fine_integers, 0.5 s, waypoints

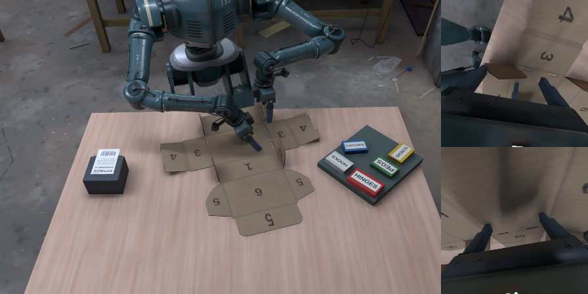R 454 55 798, 1 49 -87, -100 1 0, 100. L 379 119 855, -1 0 -100, 100 -1 -1, 110. Base. Camera 1498 -275 1896, -68 13 -72, 26 96 -6
45362,5542,79785,-19208,19431,5020,9979,37929,11920,85473,-22299,-22018,163,11000,0,0,0

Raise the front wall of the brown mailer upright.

45108,5581,78100,-19343,19574,4976,10002,43860,11926,86935,-22326,-22165,-20,10992,7,-2,-1
